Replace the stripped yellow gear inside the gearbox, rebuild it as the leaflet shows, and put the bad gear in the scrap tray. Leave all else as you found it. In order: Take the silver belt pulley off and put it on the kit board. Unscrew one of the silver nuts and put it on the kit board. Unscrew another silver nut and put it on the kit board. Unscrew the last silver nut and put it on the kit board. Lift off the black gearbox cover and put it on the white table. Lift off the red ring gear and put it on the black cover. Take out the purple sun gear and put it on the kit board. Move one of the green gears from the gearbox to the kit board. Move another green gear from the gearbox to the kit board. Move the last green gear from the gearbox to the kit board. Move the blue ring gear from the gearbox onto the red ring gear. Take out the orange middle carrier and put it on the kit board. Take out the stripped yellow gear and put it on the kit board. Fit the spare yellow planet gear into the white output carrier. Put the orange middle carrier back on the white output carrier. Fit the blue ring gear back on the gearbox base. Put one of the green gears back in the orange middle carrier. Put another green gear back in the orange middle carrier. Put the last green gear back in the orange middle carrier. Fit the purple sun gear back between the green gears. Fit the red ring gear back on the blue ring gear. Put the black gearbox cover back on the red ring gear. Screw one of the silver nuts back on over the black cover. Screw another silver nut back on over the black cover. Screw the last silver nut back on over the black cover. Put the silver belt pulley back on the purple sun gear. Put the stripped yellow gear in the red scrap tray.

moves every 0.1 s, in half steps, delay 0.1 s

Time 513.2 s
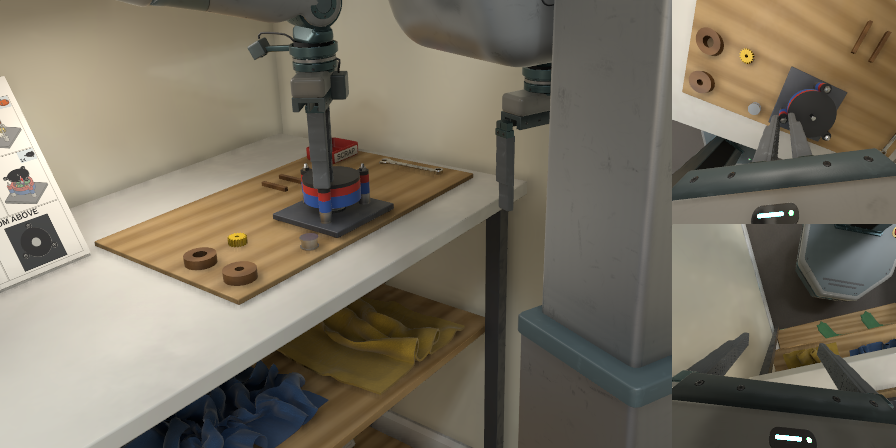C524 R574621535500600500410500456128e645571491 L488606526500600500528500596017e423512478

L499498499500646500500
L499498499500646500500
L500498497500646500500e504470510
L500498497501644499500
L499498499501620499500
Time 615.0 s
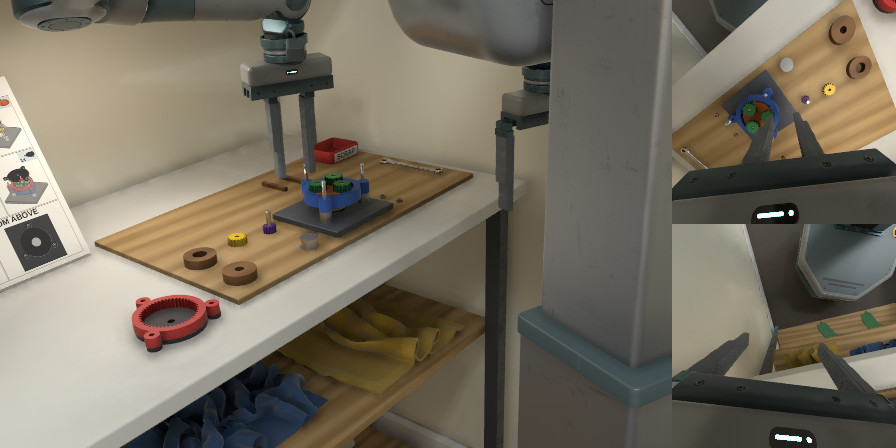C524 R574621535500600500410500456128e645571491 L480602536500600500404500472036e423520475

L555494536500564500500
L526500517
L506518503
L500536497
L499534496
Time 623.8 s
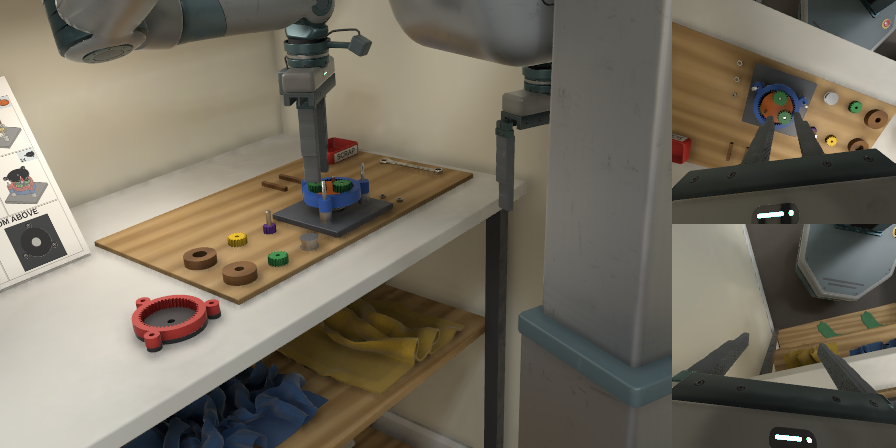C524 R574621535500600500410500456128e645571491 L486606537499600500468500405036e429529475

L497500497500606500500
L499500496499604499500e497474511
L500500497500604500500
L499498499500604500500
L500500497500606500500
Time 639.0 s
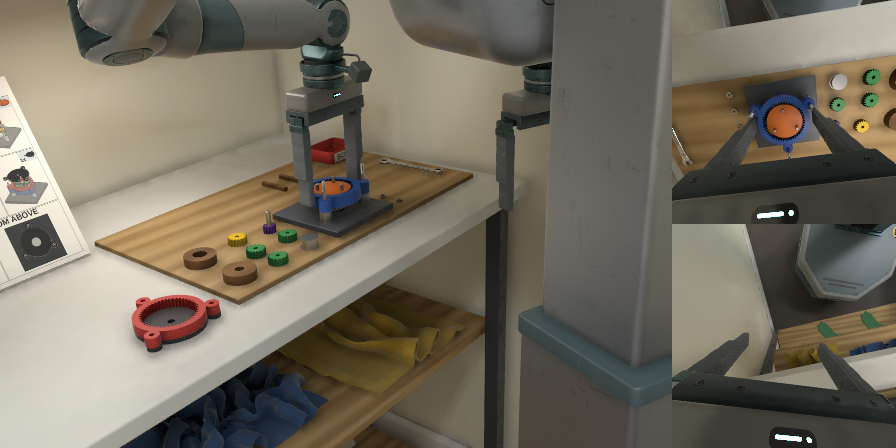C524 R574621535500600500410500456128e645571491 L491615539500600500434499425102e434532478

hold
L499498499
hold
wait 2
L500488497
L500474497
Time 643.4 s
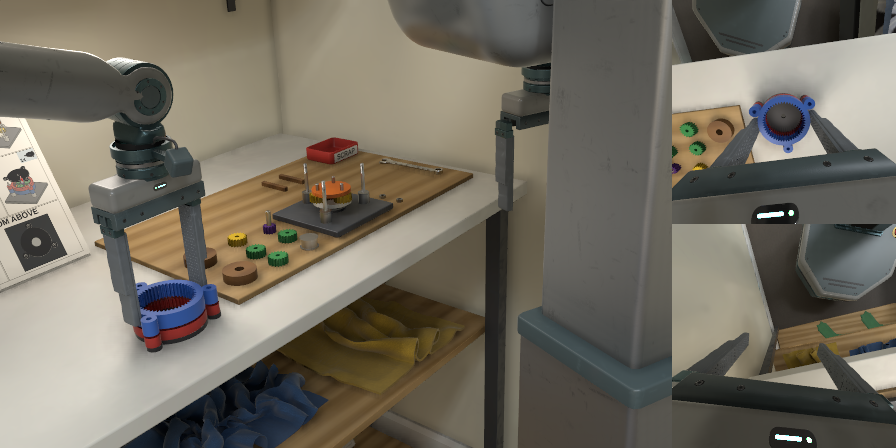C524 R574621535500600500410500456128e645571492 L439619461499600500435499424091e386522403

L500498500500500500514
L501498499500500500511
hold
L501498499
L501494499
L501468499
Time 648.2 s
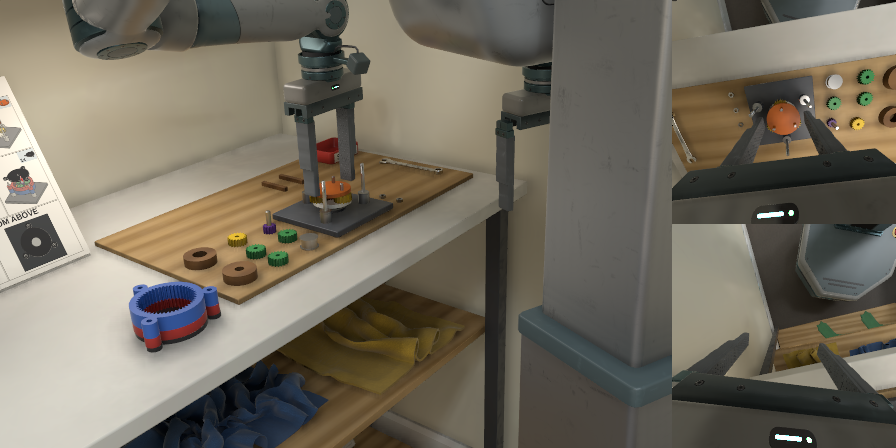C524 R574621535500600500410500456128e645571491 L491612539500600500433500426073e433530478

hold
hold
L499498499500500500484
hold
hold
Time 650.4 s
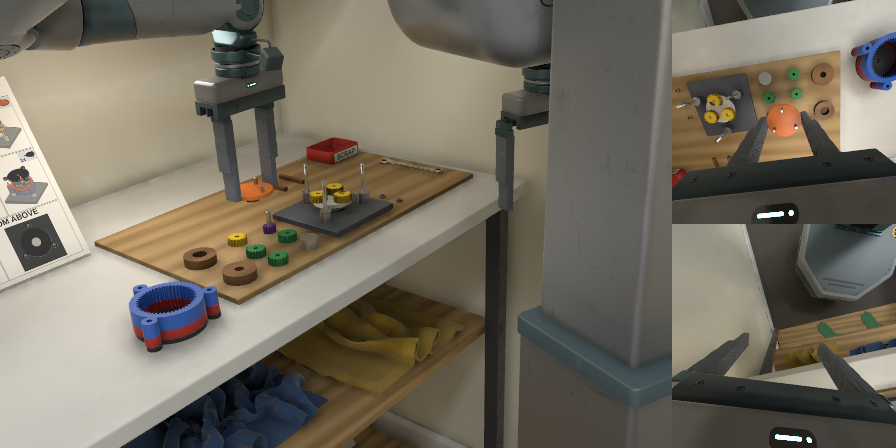C524 R574621535500600500410500456128e645571491 L460605515500600500433500426061e406525455

L404556422e452504406
L426548440e468506429
L458530466
hold
L496502496
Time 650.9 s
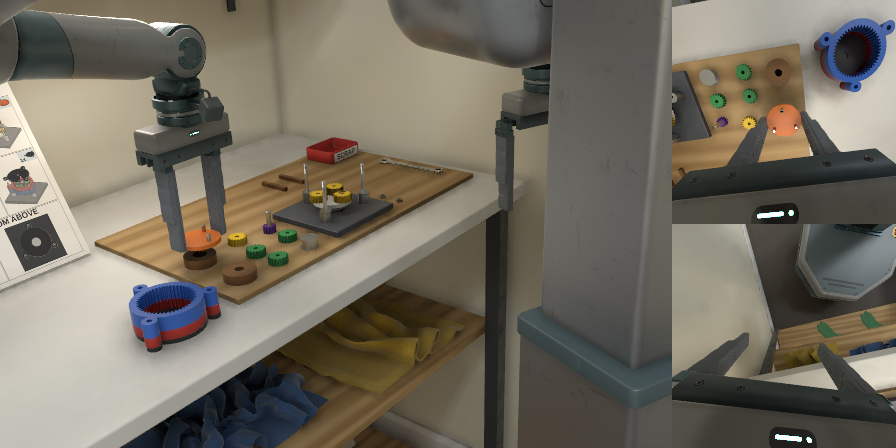C524 R574621535500600500410500456128e645571491 L443616502500600500433500426062e395526436

hold
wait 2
L501500499
L501504499
L501508499
L501510499
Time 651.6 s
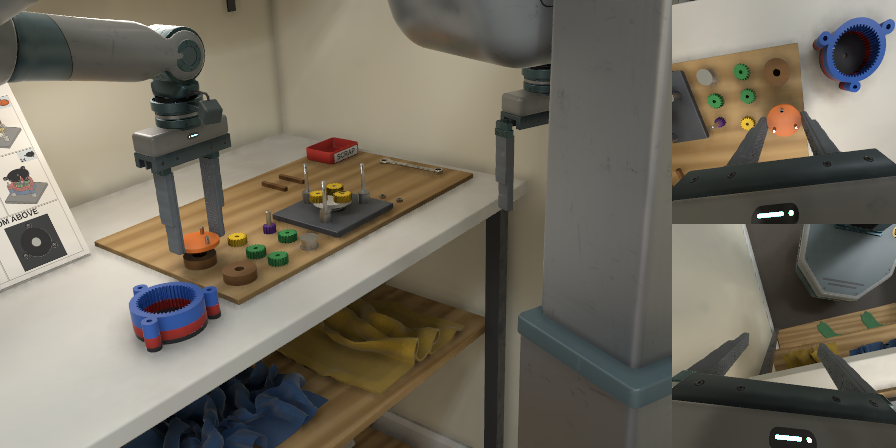C524 R574621535500600500410500456128e645571492 L443616502500600500433500426061e395526435

L500512500
L501512499
L500512497
L500510497
L500508497
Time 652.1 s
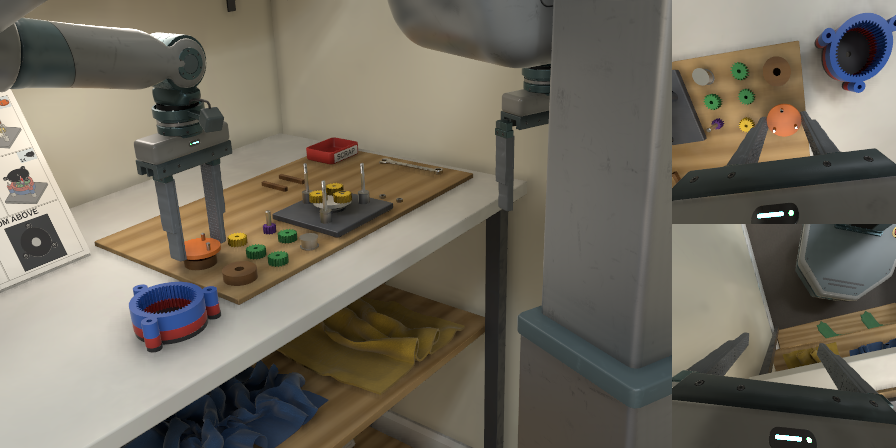C524 R574621535500600500410500456128e645571492 L443619502500600500433500426061e396527435

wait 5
L501500499
hold
hold
L501500499501500501514
L501500499500500500512
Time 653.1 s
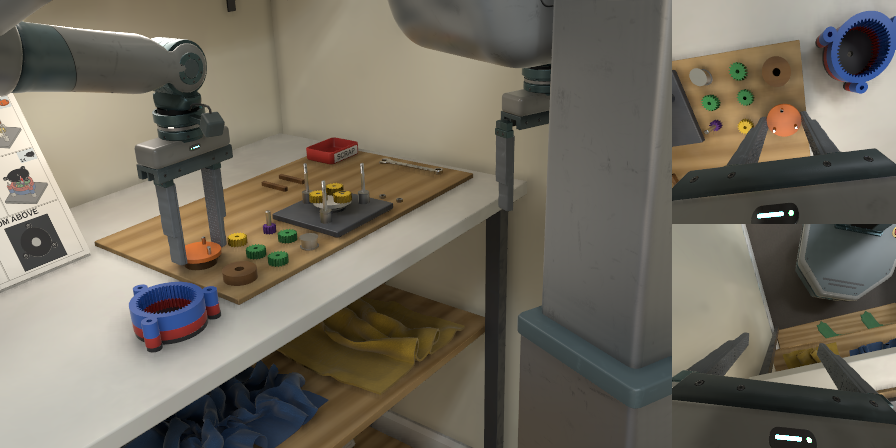C524 R574621535500600500410500456128e645571492 L443620502500600500433500426061e396528435

hold
L500498500500500500500
L500480500
L500448500
L500434497
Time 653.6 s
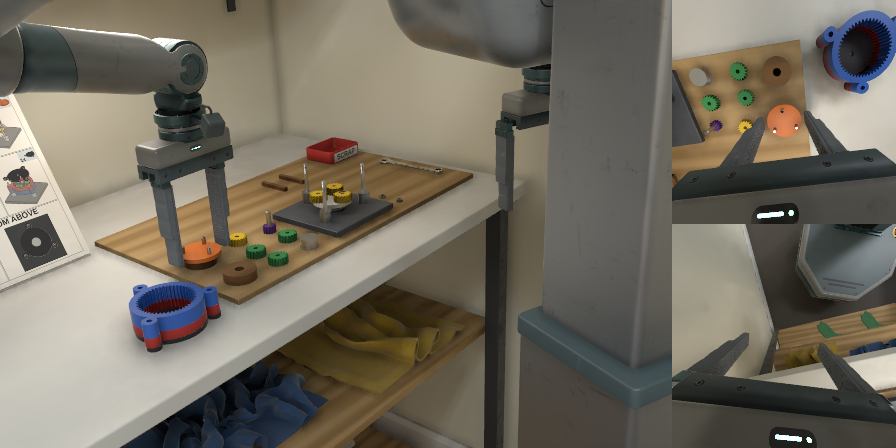C524 R574621535500600500410500456128e645571492 L443620502500600500433500426073e396528435

L500450497
L519470509500500500463
L554476532e526500555
L591468558e546502588
L614460572e562502612
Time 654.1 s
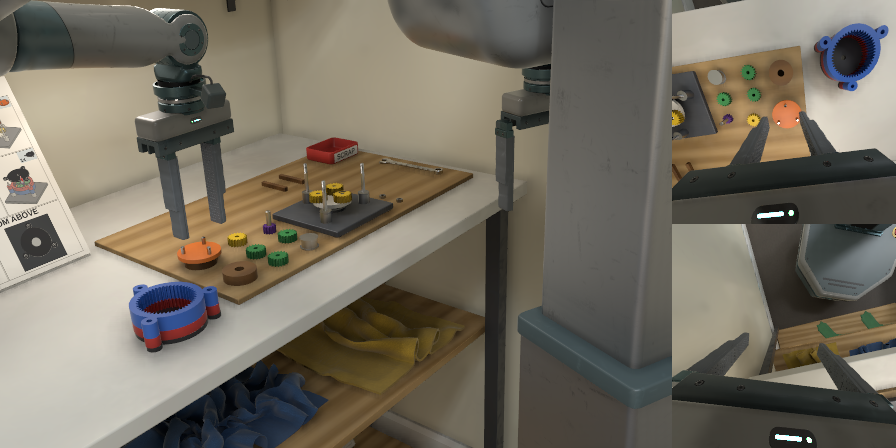C524 R574621535500600500410500456128e645571492 L446610503500600500433500425041e396525437

L624456579e573502618
L627456579e583502617
L628462578e591502614
L630472579e600504609
L630486579500498500500e609506604
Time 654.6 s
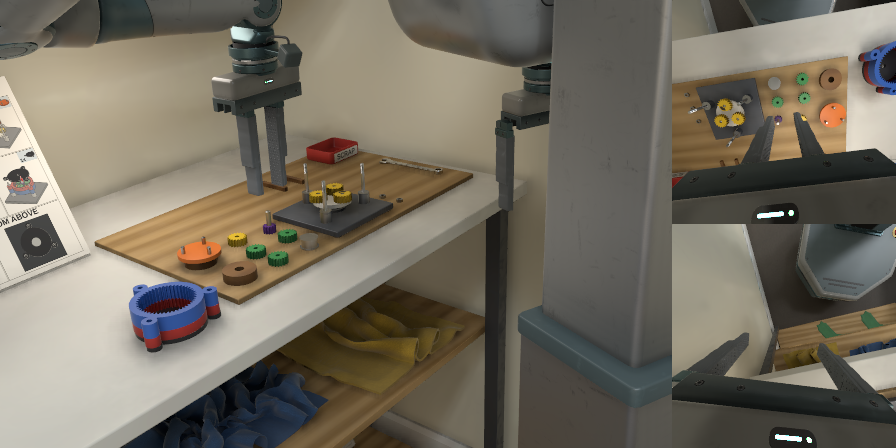C524 R574621535500600500410500456128e645571492 L471602520499600500433499426036e411525461

L628496581
L605500564
L565502538
L526506514
L503514500
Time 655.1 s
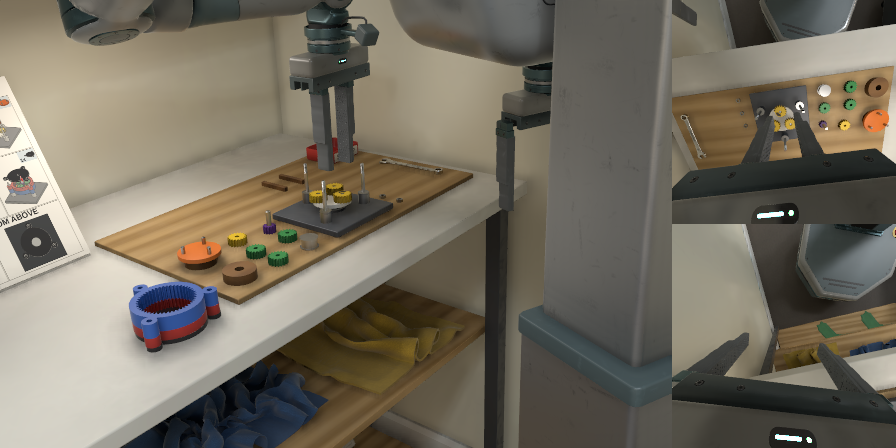C524 R574621535500600500410500456128e645571491 L495601535499600499434498425036e432526479

L497530497
L497550497
L500552497
L501536499
hold
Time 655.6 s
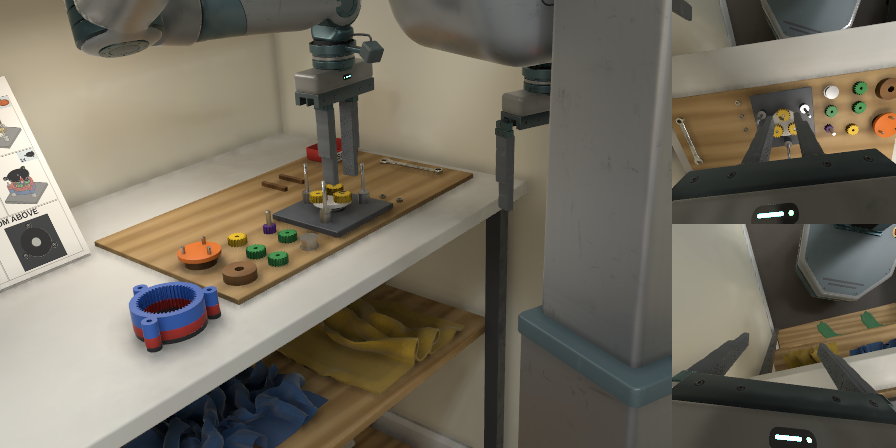C524 R574621535500600500410500456128e645571491 L495608535499600499434499425036e434530478

hold
hold
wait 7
L497496497
hold
hold
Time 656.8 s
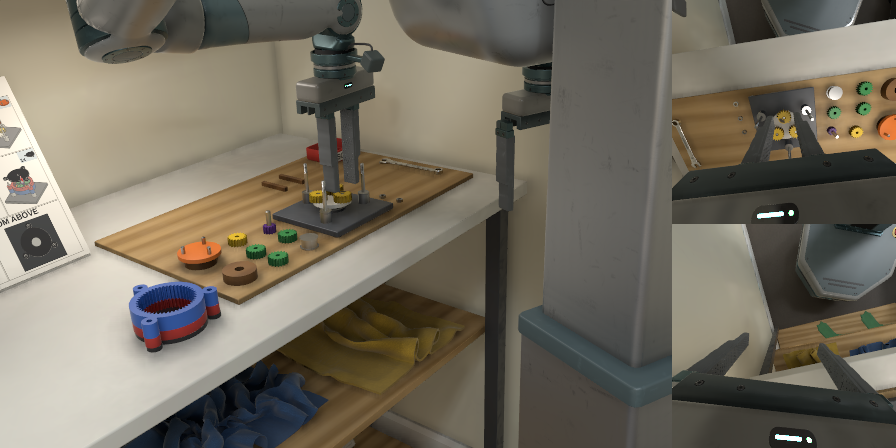C524 R574621535500600500410500456128e645571491 L495610535499600500434499425036e434531478

hold
L499510499
L499522499
L497530497500502500500
L499526499
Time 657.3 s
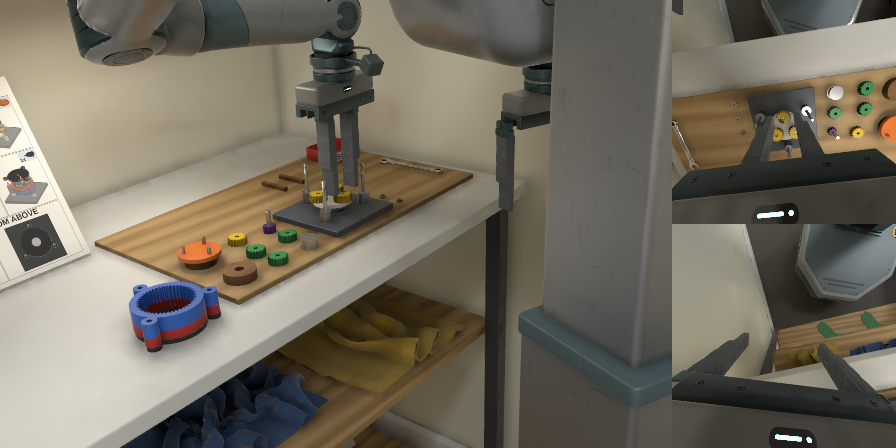C524 R574621535500600500410500456128e645571491 L495612535499600499434499425036e434532477

hold
L500506497
hold
L499500496501500499482
hold
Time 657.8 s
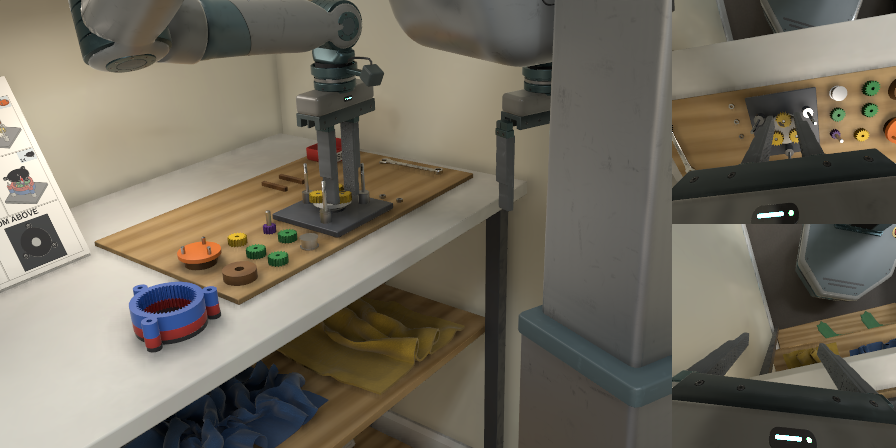C524 R574621535500600500410500456128e645571491 L495615535499600499433499426036e435534477

hold
hold
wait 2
L499454499e492472512
L499416499e485452516
L499400499
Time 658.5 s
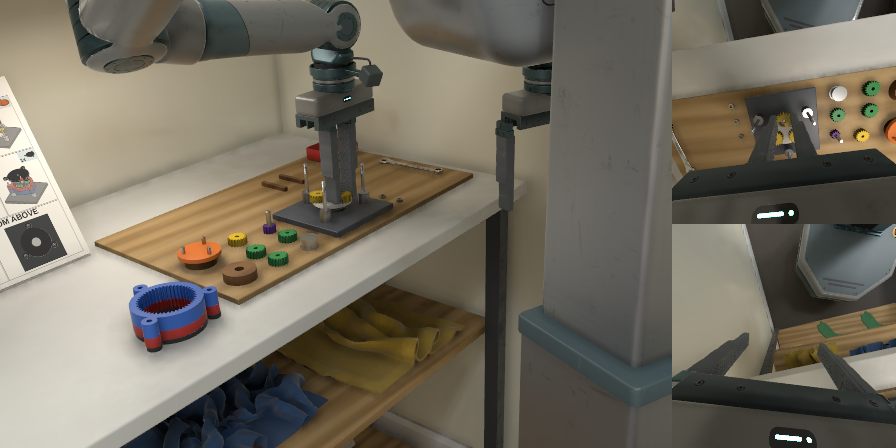C524 R574621535500600500410500456128e645571491 L495615535500600500433500426025e434534477

L506420500
L527452521499500501500
L556476549
L586492576
L604502589
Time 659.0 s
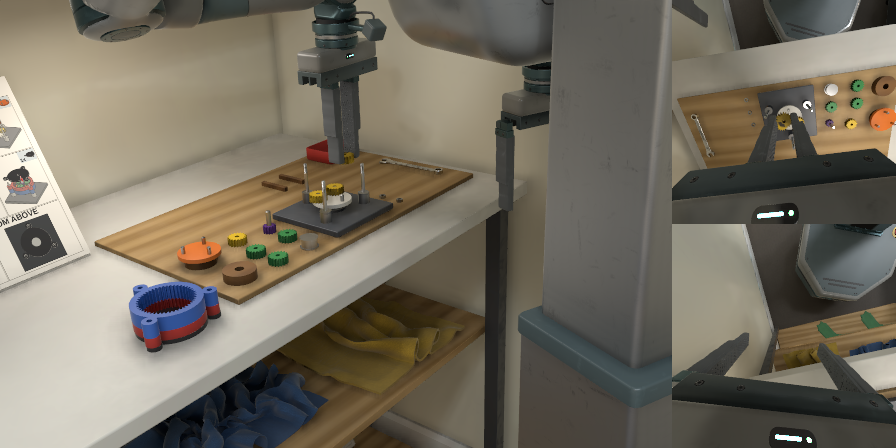C524 R574621535500600500410500456128e645571491 L498600538500600500433500426025e436525482

L606530590e642504557
L597560582e645514543
L583588570e646526529
L570592561504498499500
L548568540
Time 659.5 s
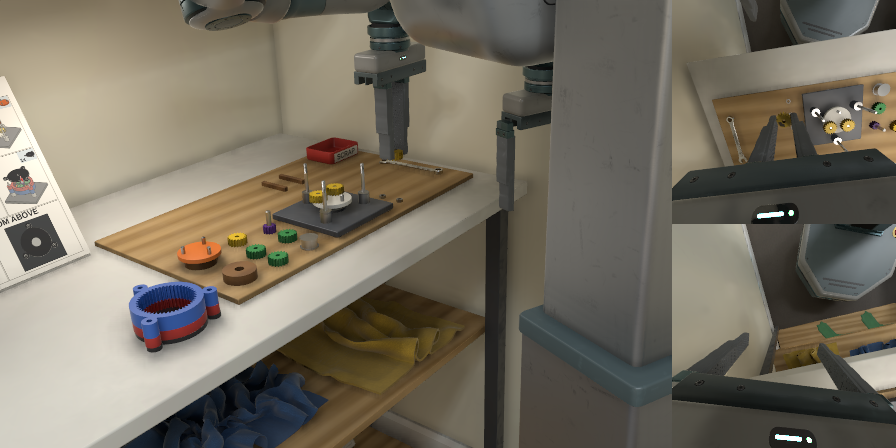C524 R574621535500600500410500456128e645571491 L519608556499600498433498425025e465527493

L522540521
L505534506
L499546499
L500540497
L500524497
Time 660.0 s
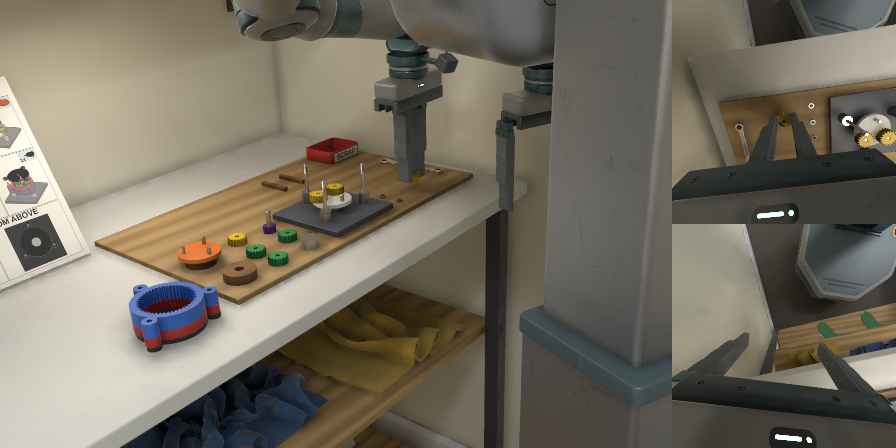C524 R574621535500600500410500456128e645571492 L525620562500600500434500425025e479531493

hold
hold
L497498497
hold
L497498497500500500515
L497498497500500500512
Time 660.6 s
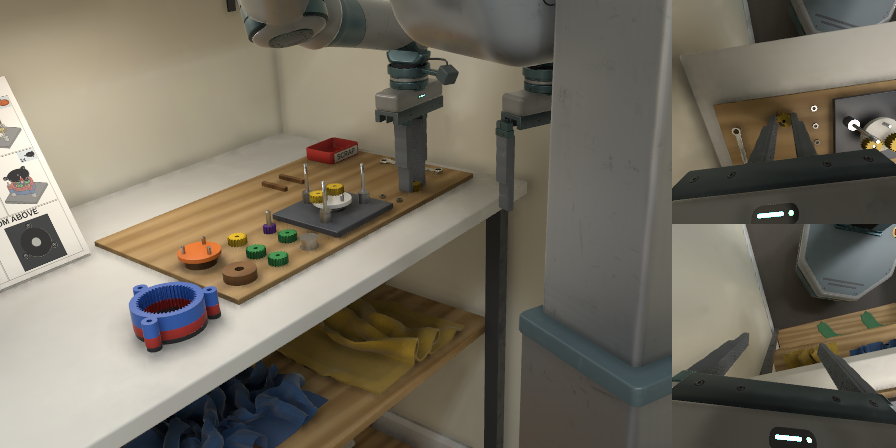C524 R574621535500600500410500456128e645571491 L525623562500600500434500425025e481533493

hold
hold
L500482497
L500456497
L488426490
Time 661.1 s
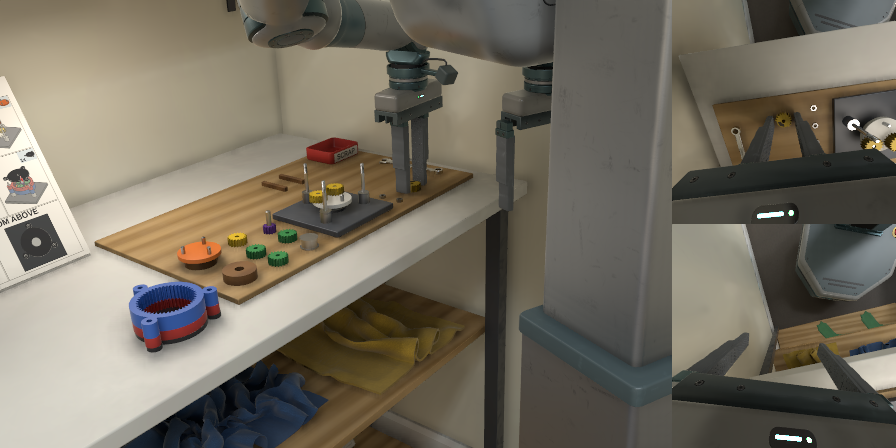C524 R574621535500600500410500456128e645571492 L525623562500600500434500425037e480533493

L464404476e416460506
L437400458e384460498
L416406444e368462486
L398432430e363478468
L385460421e362490453
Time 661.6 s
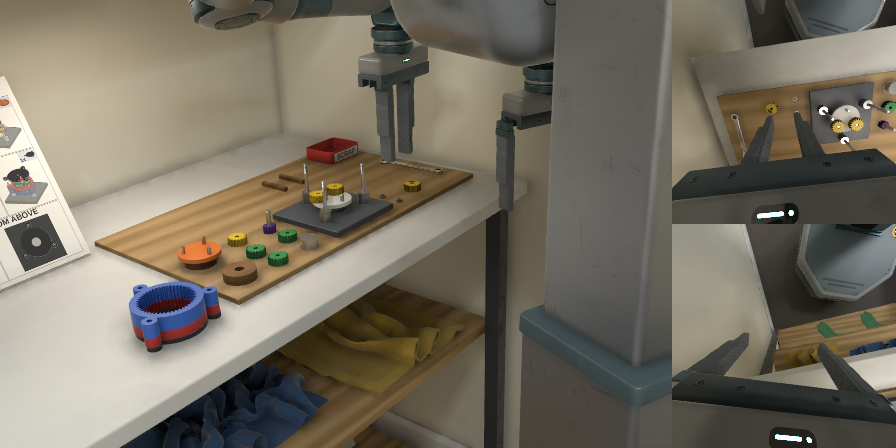C524 R574621535500600500410500456128e645571491 L517605557500600501434500425037e462526493

L375484414
L369496411
L369502411
L369508411e381502417
L371518412e389500412
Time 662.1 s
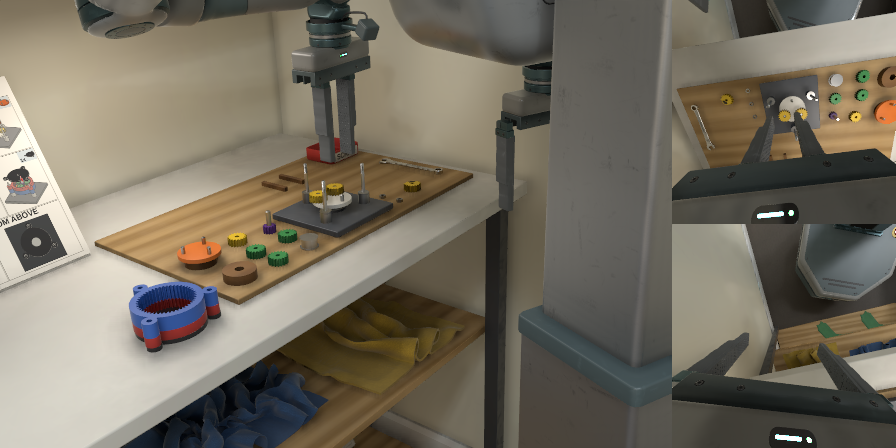C524 R574621535500600500410500456128e645571491 L492600541500600501434500425037e432525480

L372532414
L375542417499502501500
L376548415
L393542427
L420530446
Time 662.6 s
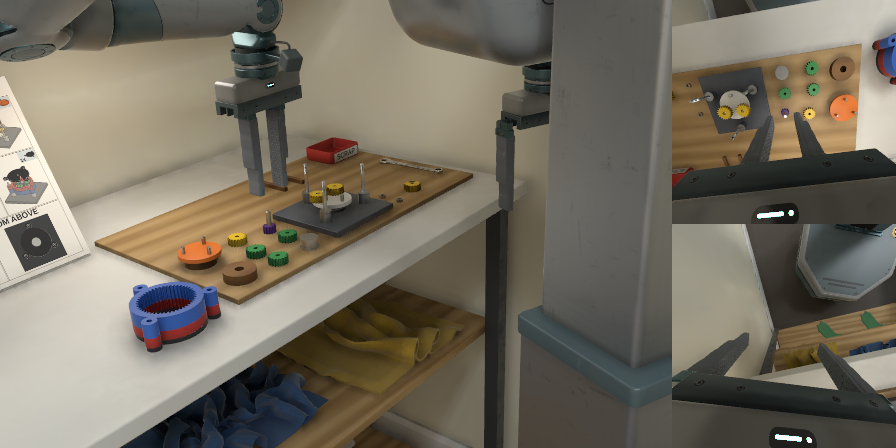C524 R574621535500600500410500456128e645571491 L465607523499600500433500426037e410526459

L455532468e476504465
L481544485
L495548494
L500532497
hold
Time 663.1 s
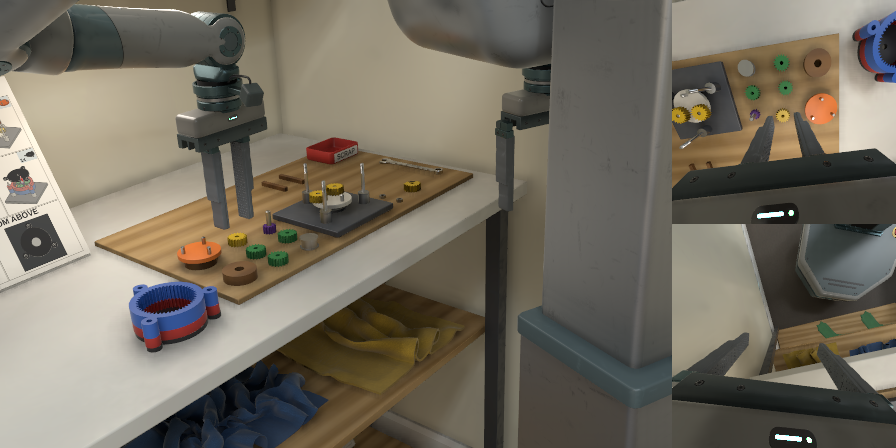C524 R574621535500600500410500456128e645571492 L454616516499600500433499426037e405529450

hold
hold
hold
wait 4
L500512500
L500524503501498499500
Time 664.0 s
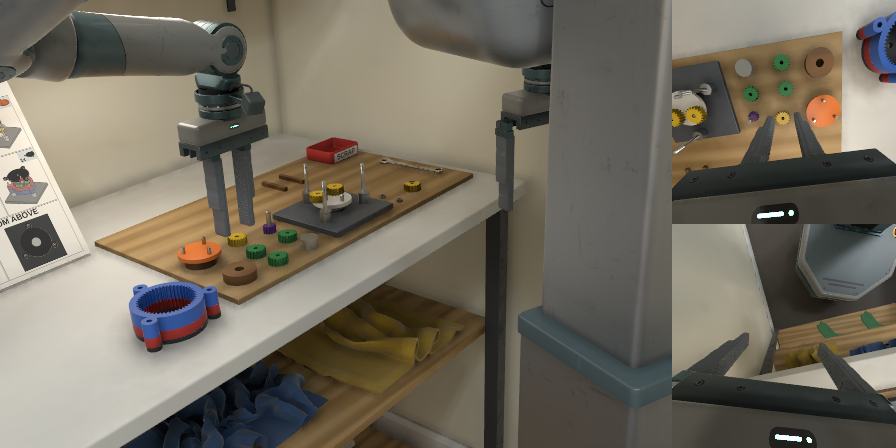C524 R574621535500600500410500456128e645571492 L454618516499600500433499426037e405530450

L500530503
L501524501
L501514499
hold
hold
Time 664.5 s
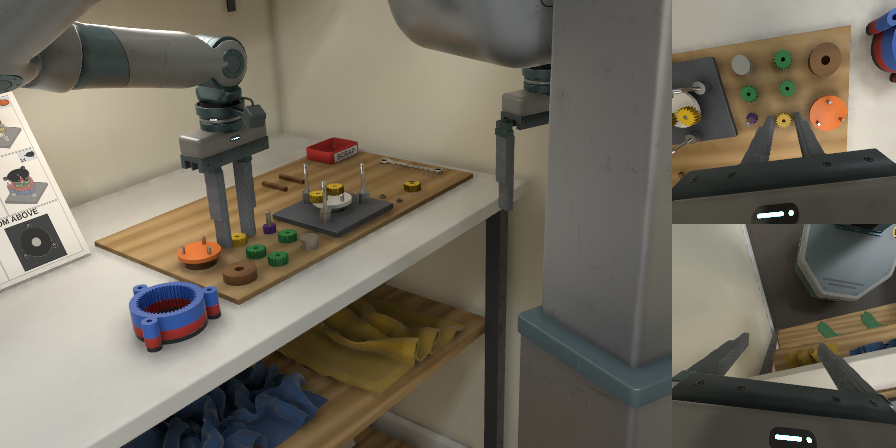C524 R574621535500600500410500456128e645571492 L454622517500600500434500425037e407532450

hold
L499498499499500499482
hold
hold
hold
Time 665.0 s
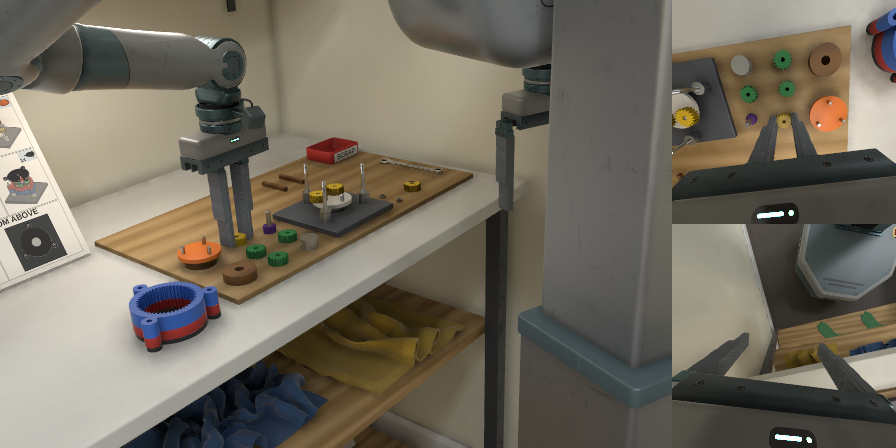C524 R574621535500600500410500456128e645571492 L454623517500600500434500425025e407533450

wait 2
L500468497
L503438500
L518422508
L539428516e510468537
L571434530
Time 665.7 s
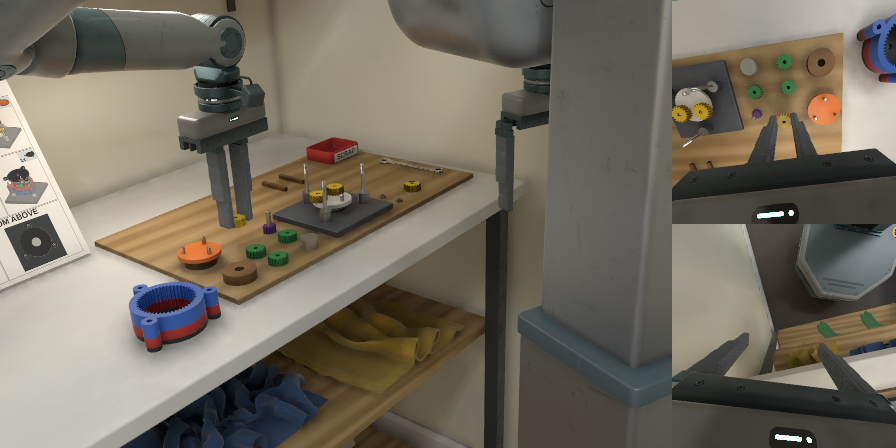C524 R574621535500600500410500456128e645571492 L456614517501600500434501425025e405529450

L597434544
L617434550
L625442554
L628460557e591492593
L628480557
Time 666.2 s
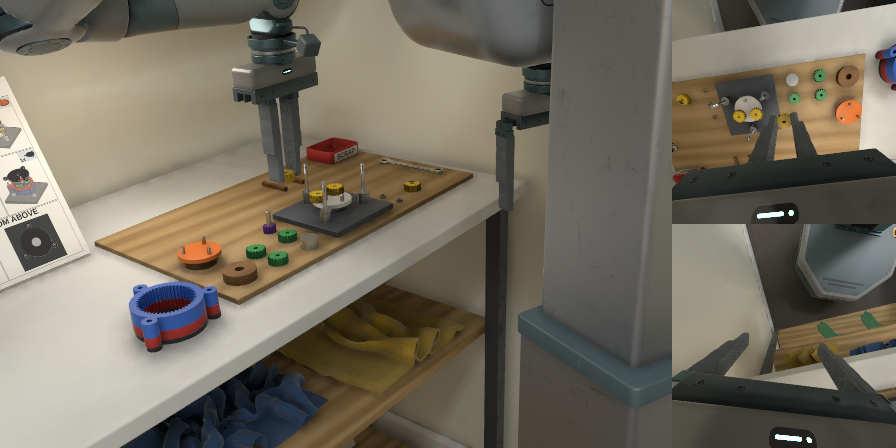C524 R574621535500600500410500456128e645571491 L477601527500600500434500425025e415525465

L604492546
L574500530
L538520514
L515542505
L501560499
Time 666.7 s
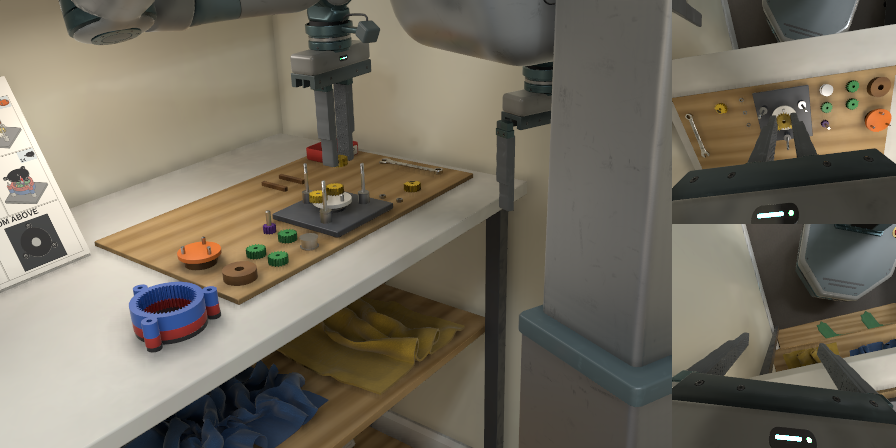C524 R574621535500600500410500456128e645571491 L495601535500600499434500425025e431526479

L500564497
L500546497
hold
hold
hold
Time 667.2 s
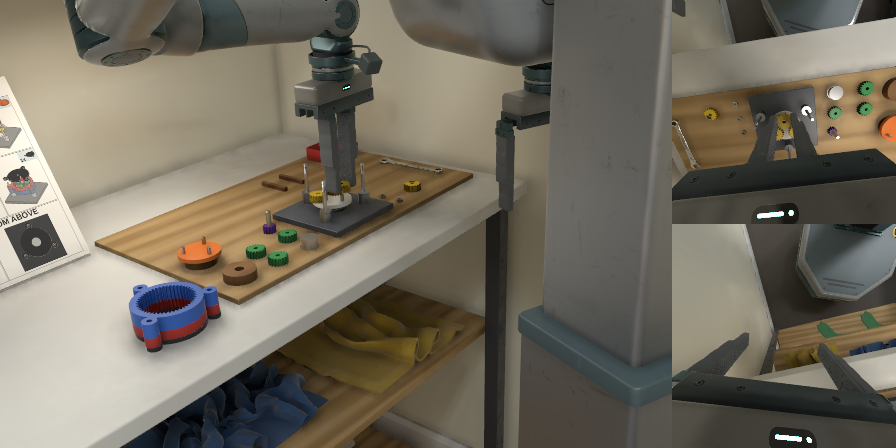C524 R574621535500600500410500456128e645571491 L495611535500600500434500425025e434532477

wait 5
L500500497
L503500497500498500500
L504502496
L503502497
L500504497
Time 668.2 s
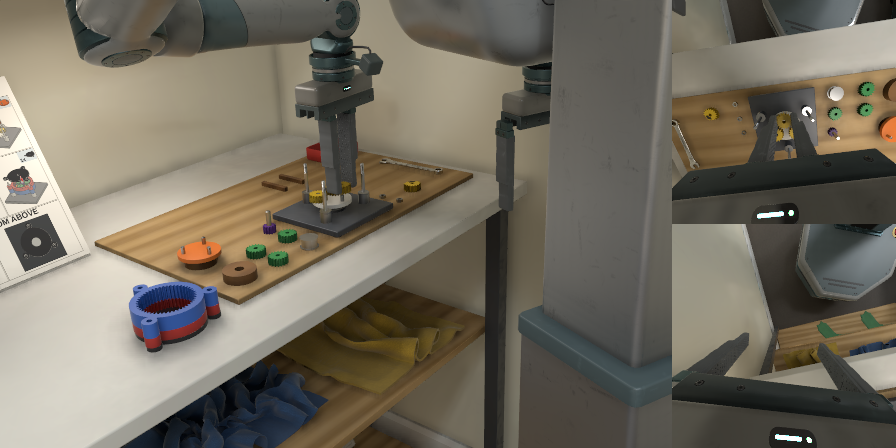C524 R574621535500600500410500456128e645571491 L495612535500600500434500425025e434532477

L500508497
L499510496
L500512497e503502500
L497514497e501500501
L499498499e501500501
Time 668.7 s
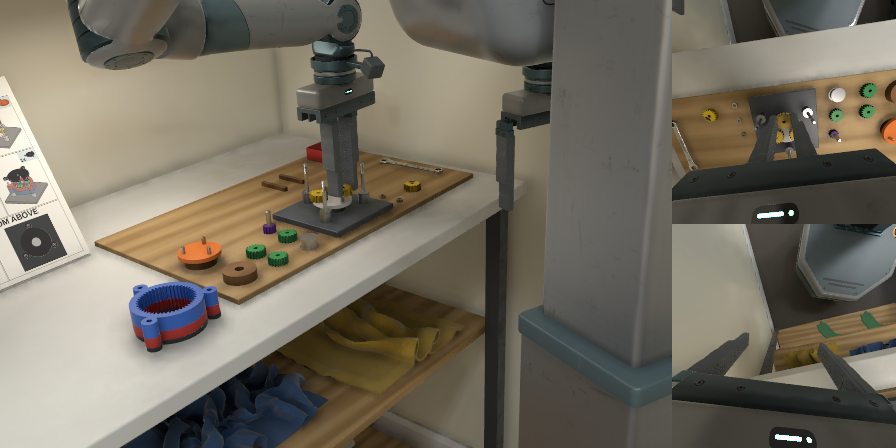C524 R574621535500600500410500456128e645571491 L496613535501600500434500424025e435533477

hold
hold
hold
hold
hold
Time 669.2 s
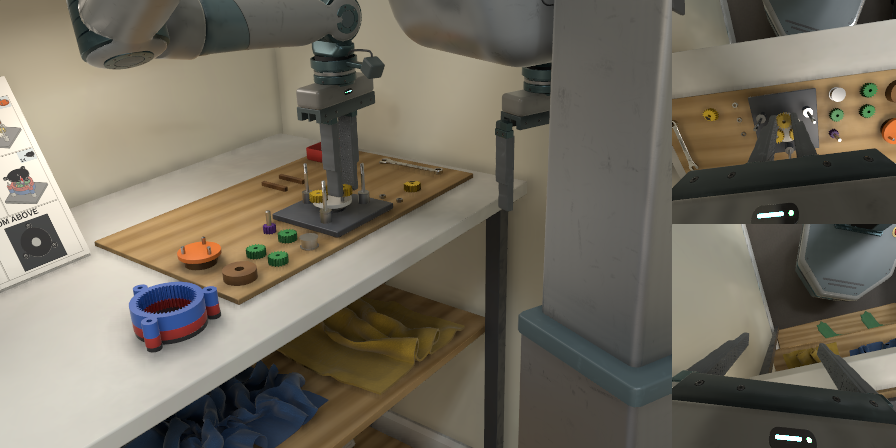C524 R574621535500600500410500456128e645571492 L496613535500600499435500424025e435533477

hold
hold
L497492497
L497488497
hold
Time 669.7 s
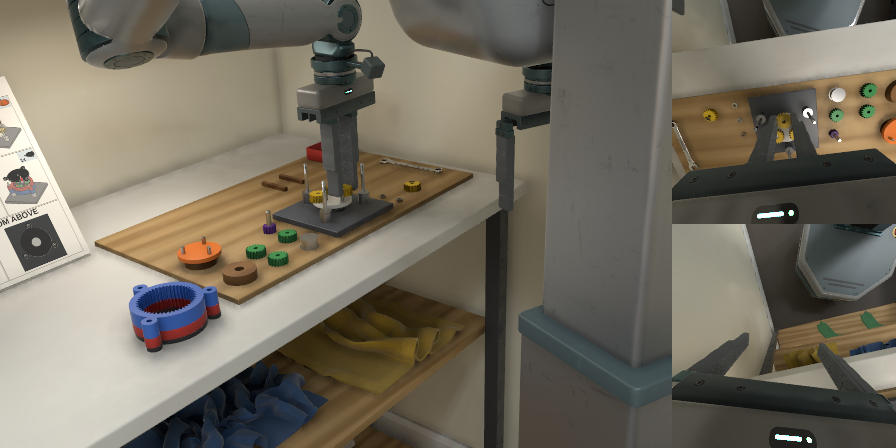C524 R574621535500600500410500456128e645571491 L496613535500600500434500424025e434533477

L499492499
hold
hold
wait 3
L500500497
L500504497
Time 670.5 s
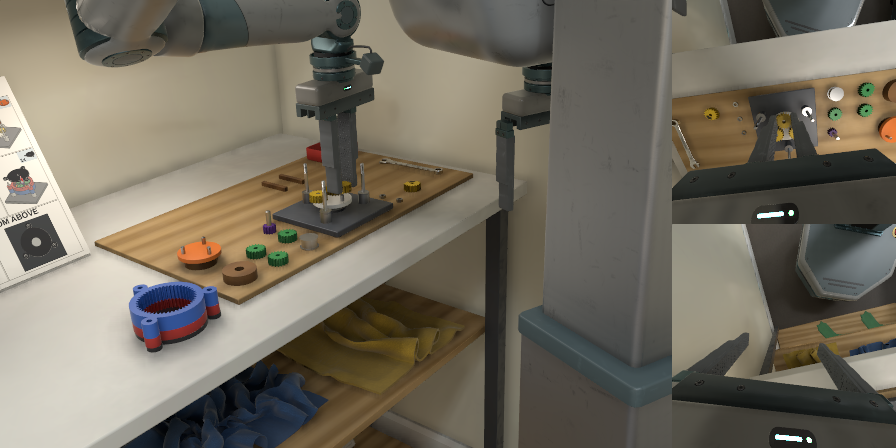C524 R574621535500600500410500456128e645571491 L495611535500600500434500424025e434532477

L500508497
L499510496
L499510496
L499512496
L499514499
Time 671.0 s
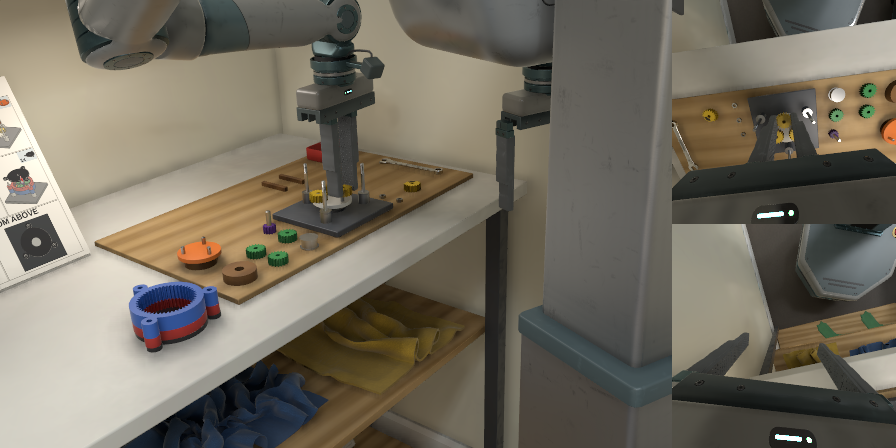C524 R574621535500600500410500456128e645571491 L496613535500600500434500424025e434533477

L499498499
hold
hold
hold
hold
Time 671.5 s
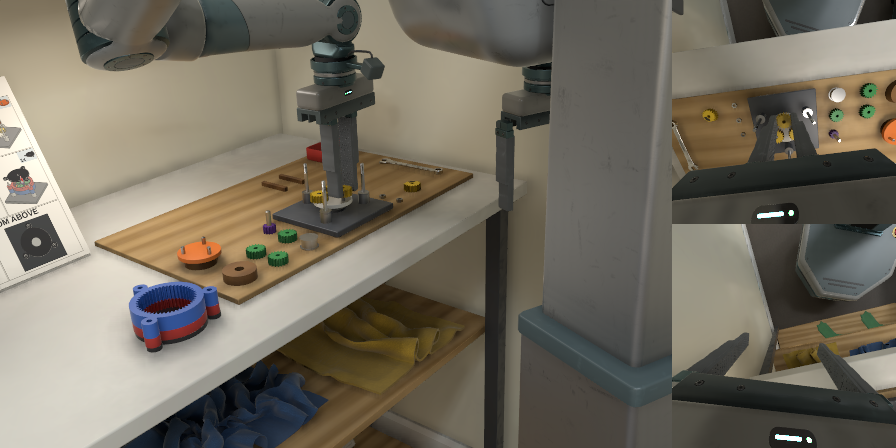C524 R574621535500600500410500456128e645571491 L496613535500600500434500424025e434533477

hold
L499492499
L499486499
L499486499
hold
hold
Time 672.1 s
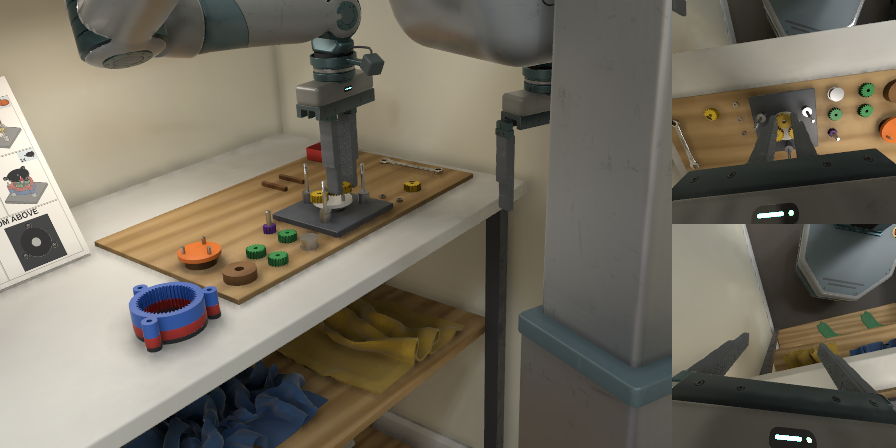C524 R574621535500600500410500456128e645571491 L496611535500600500434500424025e434533477

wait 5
L499504496
L497508497
L497512497
L499510499
L500510497
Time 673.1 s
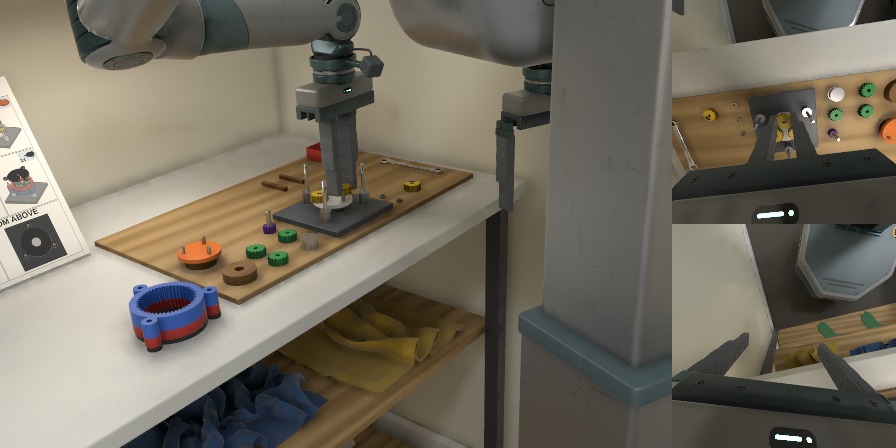C524 R574621535500600500410500456128e645571491 L495613535500600499434500424025e434533477

L500512497
L500512497
L500510497
hold
hold
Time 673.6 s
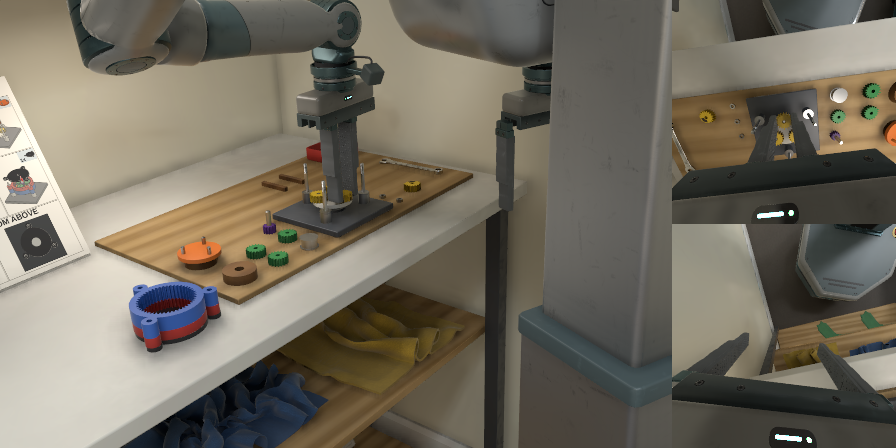C524 R574621535500600500410500456128e645571491 L495615535500600499434500424025e435535476

hold
hold
L499498499500500500514
L499498499500500500512
hold
hold
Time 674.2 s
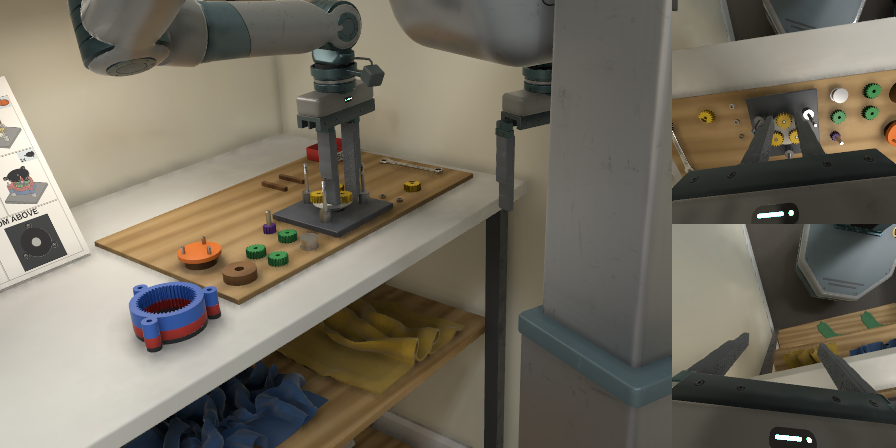C524 R574621535500600500410500456128e645571491 L495616535500600500434500424037e435535476

L500474497
L499432496
L499404499e480452513
L499408499e482452513
L496436496
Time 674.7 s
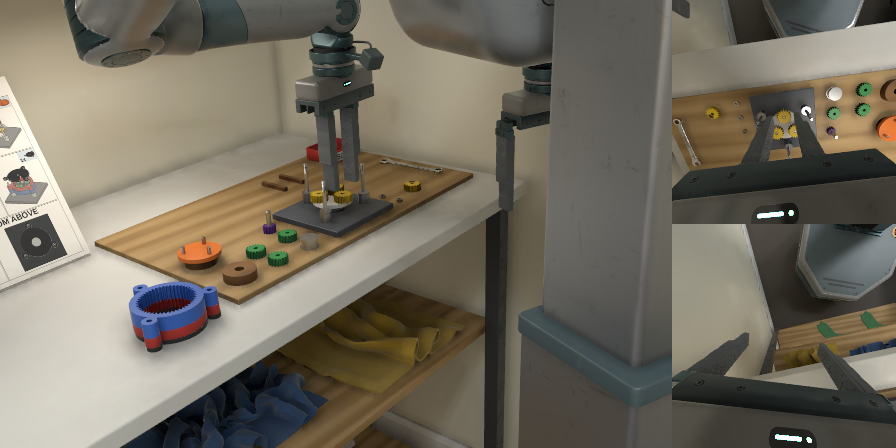C524 R574621535500600500410500456128e645571491 L495607535500600500435500424037e433531477

L491468490500500500500
L463488474500500500537
L422500447
L384506424500502500500
L365512412e388494399
